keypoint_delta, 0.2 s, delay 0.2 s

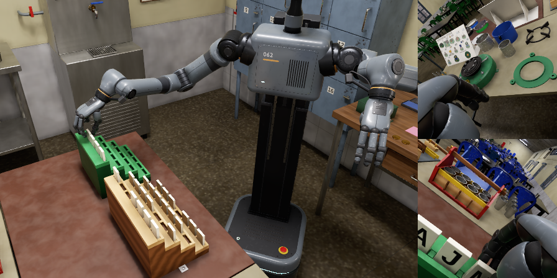R -448 761 1164, -13 98 -12, -81 -17 -56, 17, tips 16 30 123, 25 64 125, 6 63 124, -13 41 62. L 429 574 818, 0 100 0, 32 0 95, 96, tips 17 13 122, 29 -106 123, 6 -107 125, -18 -107 121. Camera 954, 1 56 83, 100 -1 0

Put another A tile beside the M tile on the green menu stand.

R500493500496500497503501502t500501500i500500500m500500500r500500504 L500500500
